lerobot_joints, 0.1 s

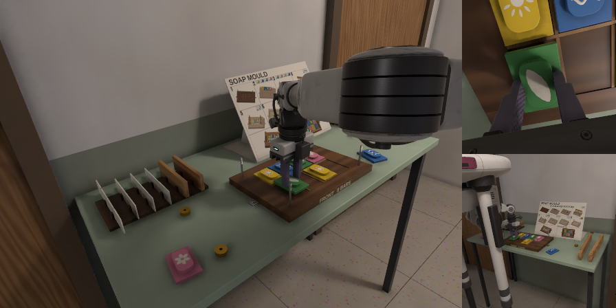R joints -86 101 100 127 87 75 -38, 591 154 52, 1 -1 -100, -2 -100 1, 33. Torso joints 640. Base. Camera 169 652 445, 73 -53 -44, -61 -79 -7
{"j1.pos": -86.2, "j2.pos": 100.7, "j3.pos": 99.7, "j4.pos": 127.1, "j5.pos": 87.0, "j6.pos": 75.2, "j7.pos": -38.2, "grip.pos": 30, "t1.pos": 639.9, "forward.pos": 0.0, "left.pos": 0.0, "turn_left.pos": 0.0}

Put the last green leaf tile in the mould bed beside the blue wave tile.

{"j1.pos": -86.2, "j2.pos": 100.6, "j3.pos": 99.9, "j4.pos": 127.1, "j5.pos": 87.2, "j6.pos": 75.1, "j7.pos": -38.3, "grip.pos": 18, "t1.pos": 639.9, "forward.pos": 0.2, "left.pos": -0.1, "turn_left.pos": 0.0}
